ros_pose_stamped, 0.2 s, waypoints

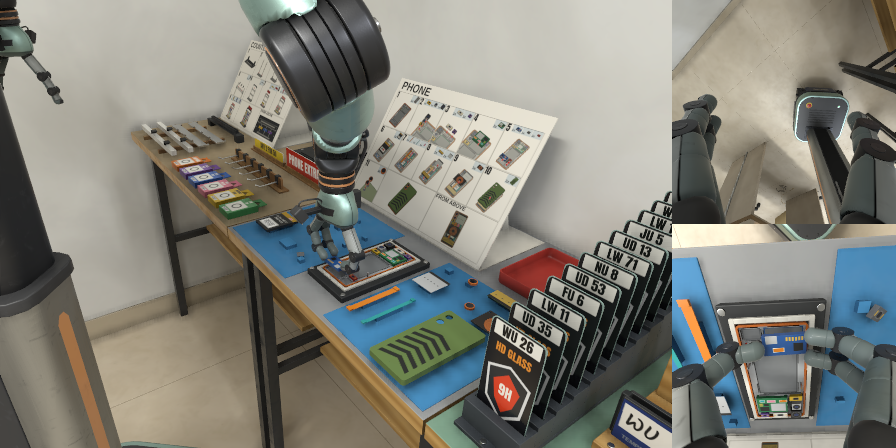R 205 -393 812, 0 0 -100, 75 66 0, 35, tips 0 -26 129, 12 26 131, -12 26 130. L 469 332 1027, 0 0 -100, 0 -100 0, 126, tips 0 75 145, 12 -74 147, -12 -74 147. Base. Camera -541 -487 1283, 88 11 -46, 12 -99 0
right_pose: {position: {x: 0.2046, y: -0.3928, z: 0.8118}, orientation: {x: 0.415, y: 0.910, z: 0.001, w: 0.000}}
right_gripper: {position: 0.0354}
right_thumb: {thumb_x: 0.0000, thumb_y: -0.0264, thumb_z: 0.1293}
right_index: {index_x: 0.0115, index_y: 0.0259, index_z: 0.1306}
right_middle: {middle_x: -0.0115, middle_y: 0.0262, middle_z: 0.1303}
left_pose: {position: {x: 0.4688, y: 0.3319, z: 1.0275}, orientation: {x: 1.000, y: 0.000, z: -0.001, w: 0.001}}
left_gripper: {position: 0.1261}
left_thumb: {thumb_x: 0.0000, thumb_y: 0.0751, thumb_z: 0.1454}
left_index: {index_x: 0.0115, index_y: -0.0741, index_z: 0.1465}
left_middle: {middle_x: -0.0115, middle_y: -0.0741, middle_z: 0.1465}
base: {forward: 0.0000, left: 0.0000, turn_left: 0.000}

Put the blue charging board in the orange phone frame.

right_pose: {position: {x: 0.2027, y: -0.3937, z: 0.7980}, orientation: {x: 0.421, y: 0.907, z: 0.010, w: 0.015}}
right_gripper: {position: 0.0204}
right_thumb: {thumb_x: 0.0000, thumb_y: -0.0243, thumb_z: 0.1279}
right_index: {index_x: 0.0115, index_y: 0.0238, index_z: 0.1294}
right_middle: {middle_x: -0.0115, middle_y: 0.0254, middle_z: 0.1307}
left_pose: {position: {x: 0.4685, y: 0.3325, z: 1.0275}, orientation: {x: 1.000, y: 0.000, z: -0.001, w: 0.001}}
base: {forward: -0.0001, left: 0.0000, turn_left: 0.000}
